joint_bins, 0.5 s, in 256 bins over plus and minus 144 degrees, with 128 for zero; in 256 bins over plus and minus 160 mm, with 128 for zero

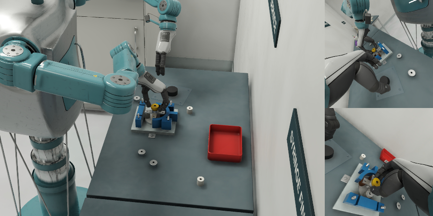R joints 86 10 -99 112 44 -101 116, 419 2 75, 0 0 -100, 97 -24 0, 29, tips 15 25 124, 23 69 125, 7 69 125. L joints 80 61 -82 108 109 -62 -51, 420 202 111, 0 0 -100, 0 100 0, 63, tips 15 -8 124, 24 -86 126, 7 -86 125. Torso joints 343. Base. Camera 600 -1296 1062, -9 79 -61, 99 12 0

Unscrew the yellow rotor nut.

130 133 125 132 125 139 117 16 129 142 124 127 122 127 127 122 126 128 128 128 128 128 128 128 167 128 128 128 128 128 128 128 128 128 129 128 128 128
